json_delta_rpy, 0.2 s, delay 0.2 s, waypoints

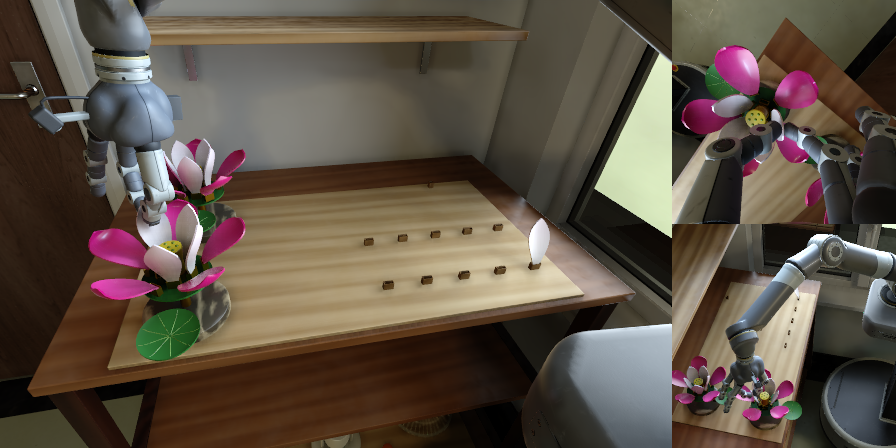R 477 563 197, -8 10 -99, 76 65 1, 0, tips 0 -15 175, 30 100 173, 0 8 178, -30 101 173. Camera -1 347 488, 81 -10 -57, -11 -99 2

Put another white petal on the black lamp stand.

{"arm": {"position": {"x": 0.0, "y": 0.0, "z": -10.0}, "rotation": {"roll": -0.1, "pitch": -0.1, "yaw": -0.4}, "grip": 0.01, "thumb": {"thumb_x": 0.0, "thumb_y": 2.0, "thumb_z": -1.0}, "index": {"index_x": 0.0, "index_y": 0.1, "index_z": -0.1}, "middle": {"middle_x": 0.0, "middle_y": -3.0, "middle_z": -1.0}, "ring": {"ring_x": 0.0, "ring_y": 0.6, "ring_z": -0.4}}}
